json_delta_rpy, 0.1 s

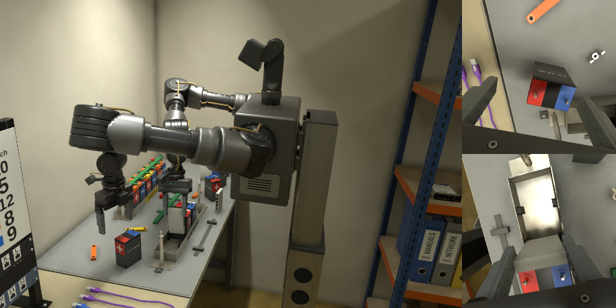R 346 78 126, -7 23 -97, 100 2 -7, 56. L 481 240 152, 0 0 -100, -33 -94 0, 98. Base. Camera -57 1128 749, 19 -92 -33, -98 -21 5

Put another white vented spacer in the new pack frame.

{"right": {"position": {"x": 0.6, "y": 0.4, "z": -0.5}, "grip": 0.48}}
